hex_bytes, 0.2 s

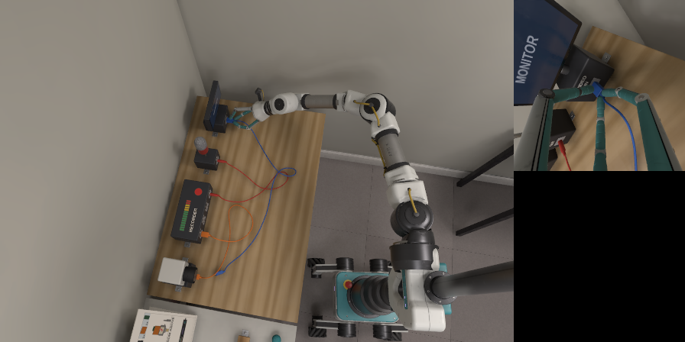R -156 1566 774, -74 67 10, 66 74 -11, 14, tips 0 -18 200, 6 8 201, -9 8 201. Camera 1619, -3 95 32, 100 4 0

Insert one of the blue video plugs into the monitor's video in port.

80283D7EB800801801FFF800800800800800800800800800
